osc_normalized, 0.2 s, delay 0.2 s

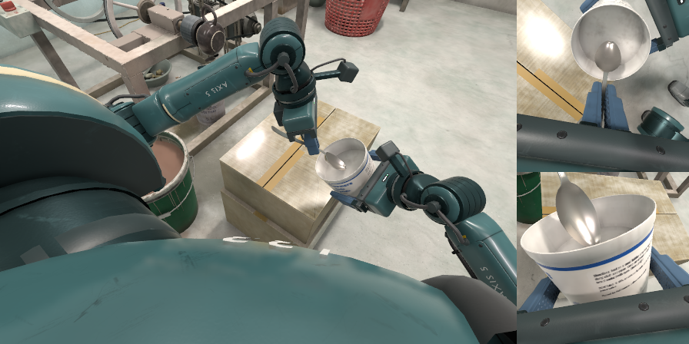R 479 90 506, 31 71 -63, 92 -5 39, 103. L 430 174 585, 17 -33 -93, -87 -49 1, 6. Camera 88 46 962, 47 37 -80, 62 -79 0

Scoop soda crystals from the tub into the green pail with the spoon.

[0.000, 0.002, 0.000, 0.000, 0.000, 0.000, -0.78, 0.035, -0.063, -0.066, 0.008, 0.007, 0.000, 0.99]
